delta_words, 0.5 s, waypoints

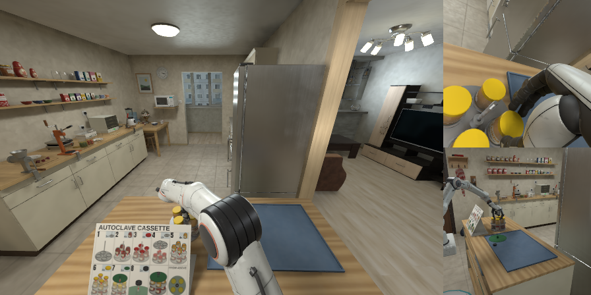R -164 660 642, 0 100 0, 53 0 85, 46, tips 21 31 177, 34 98 178, 9 99 178, -14 60 83, -31 58 75. Base. Camera 819, 0 37 93, 100 0 0

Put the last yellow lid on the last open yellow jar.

R down 2 tipaway 0 open 8t500497500i500505500m500505500r500500500l501500500 B500500500
